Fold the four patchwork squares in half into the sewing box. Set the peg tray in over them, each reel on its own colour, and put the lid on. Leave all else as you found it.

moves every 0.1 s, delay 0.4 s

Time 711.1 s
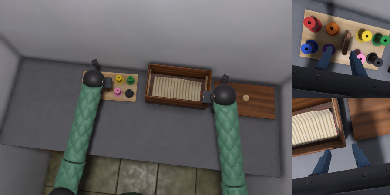C572 R578783338501598521599501489051e588767206 L449802365502596527600500492042e418771227

R548509506 L501514503
R545514508 L500514503
R541519509500501499500 L499514503
R535520510 L499513503
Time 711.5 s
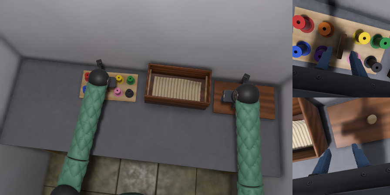C572 R600785340501598521599501489051e598763205 L452808367502597526600500493042e421770230

R528519509 L499511502
R521516507 L499508502
R516511505 L499506501
R510505503 L500503500
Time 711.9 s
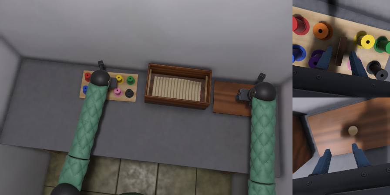C572 R619792344502598520599501489051e605759207 L452814368502596526600500493042e422769231

R505502501 L499502499
hold
R500498499 L499499499
hold
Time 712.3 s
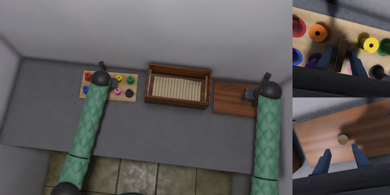C572 R628799347502598521599500489051e607757210 L452818370502596526600500493042e422769231

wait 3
R498498499
R497498499 L498499499
L497499499
hold
hold
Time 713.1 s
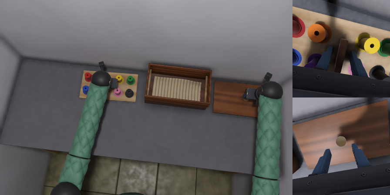C572 R629800347502598521599500488051e607756211 L453819370502596526600500493042e422769232

hold
L500498499500500500460
L500498499500500500460
L499499499500500500460
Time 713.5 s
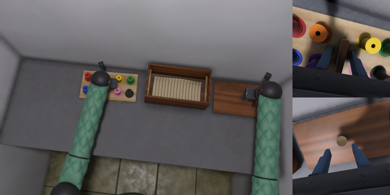C572 R628800347502598521599500488051e607756211 L452819370502596526600500493042e421769231

L499499499500500500466
hold
hold
L499498499
L499496499
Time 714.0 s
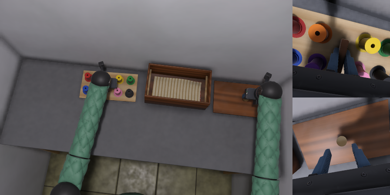C572 R628800347502598521599500488051e607756211 L452819370502596526600500493014e422769232

L499492499
L499486499
L499481499
L499476498
L500471498
L500469498
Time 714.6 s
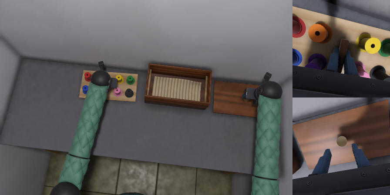C572 R628800348502598521599500489051e607756211 L452817370502597526600500493014e422769232

L500467499
L499465499
L499465499
L499465499
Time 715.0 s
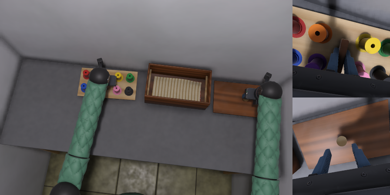C572 R628800347502598521599500488051e607756211 L452807369502596526600500493014e421769232

L502467498
L508469498
L517474497
L527484497500501500500
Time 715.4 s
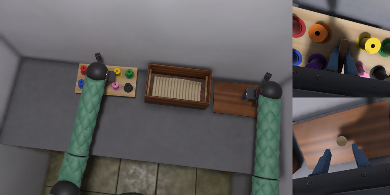C572 R628800347502598521599500488051e607756211 L452794369502597526600500493014e422768234

L535492496
L538496496
L538497496
L539497497500501499500
